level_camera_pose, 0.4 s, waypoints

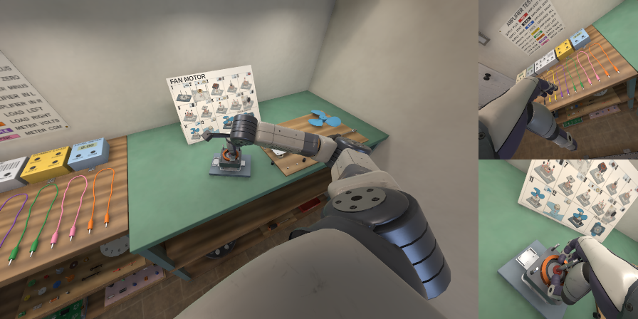R -35 460 462, -7 100 0, -18 -1 98, 13, tips 17 27 107, 19 65 108, 6 45 64, -10 42 57, -22 41 52. L -518 226 -49, 0 100 0, 59 0 -81, 96, tips 15 12 123, 21 -106 124, 4 -106 125, -13 -107 122, -28 -104 102. Base. Camera 530, 0 73 69, 100 0 0
R491615366493600500482499598013t500500500i500500500m500500500r500500500l500500500 L370557238500600500559500419096t500500500i500500500m500500500r500500500l500500500 B500500500

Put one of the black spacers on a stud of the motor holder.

R491613366493600500482499598014t500499500i500501500l501500500
